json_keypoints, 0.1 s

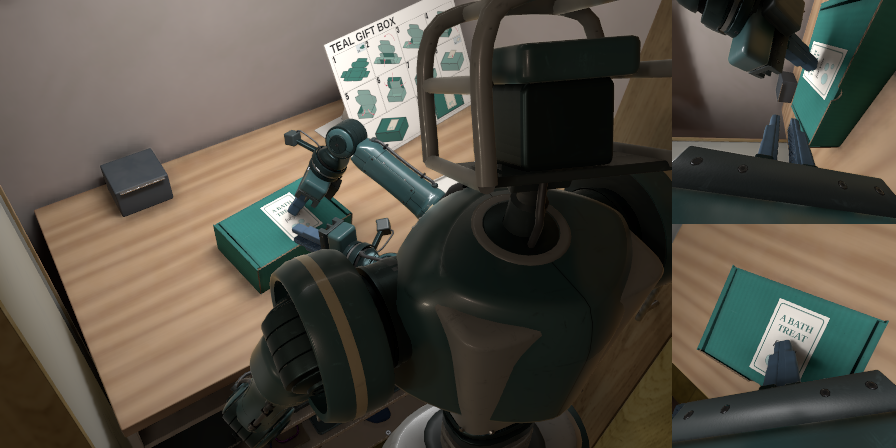R 555 63 100, 21 44 -87, 79 -60 -11, 0. L 439 95 150, 88 42 -20, -20 -4 -98, 13. Base. Camera -295 362 1000, 63 -29 -73, -42 -91 0
{"right": {"points": [529.4, 9.8, 204.8, 547.2, 69.0, 101.4, 563.0, 56.9, 99.2]}, "left": {"points": [332.9, 44.3, 174.3, 435.7, 94.2, 133.9, 442.4, 95.6, 166.2]}, "base": [0.0, 0.0, 0.000]}

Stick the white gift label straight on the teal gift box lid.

{"right": {"points": [504.8, 3.7, 199.9, 521.8, 63.1, 96.5, 538.7, 50.2, 94.1]}, "left": {"points": [332.3, 44.1, 174.6, 435.1, 94.0, 134.4, 441.7, 95.5, 166.7]}, "base": [-0.2, -0.2, 0.000]}
